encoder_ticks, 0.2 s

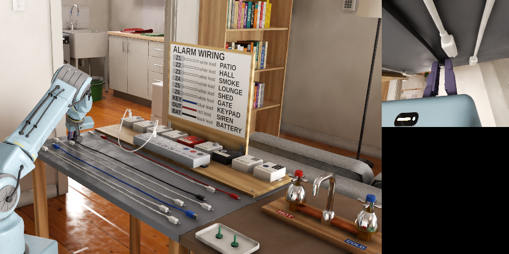R joints 9 53 34 74 -21 42 -50, 734 175 795, 30 40 -87, -81 59 -1, 11. Torso joints 356. Base. Camera -759 -726 1344, 93 25 -28, 27 -96 4
2147,2652,2436,2890,1809,2521,1484,11,356,0,0,2048

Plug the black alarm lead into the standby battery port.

2152,2626,2437,2883,1800,2560,1468,0,356,0,0,2048
